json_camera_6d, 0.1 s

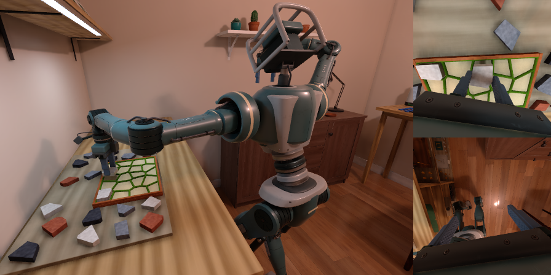R 333 -326 1139, 1 93 36, 85 -19 49, 110. L -383 124 794, 1 93 36, -3 -36 93, 46. Base. Camera 462, -1 -93 -36
{"right": {"position": [0.333, -0.326, 1.139], "rotation": [-0.527, -0.299, 0.796, 0.850, -0.192, 0.490], "gripper": 0.110}, "left": {"position": [-0.383, 0.124, 0.794], "rotation": [-0.999, 0.021, -0.028, -0.034, -0.362, 0.931], "gripper": 0.046}, "base": [0.000, 0.000, 0.000]}

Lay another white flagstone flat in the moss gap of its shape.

{"right": {"position": [0.333, -0.326, 1.139], "rotation": [-0.527, -0.299, 0.796, 0.850, -0.192, 0.491], "gripper": 0.110}, "left": {"position": [-0.384, 0.134, 0.798], "rotation": [-0.999, 0.027, -0.043, -0.050, -0.361, 0.931], "gripper": 0.038}, "base": [0.000, 0.000, 0.000]}
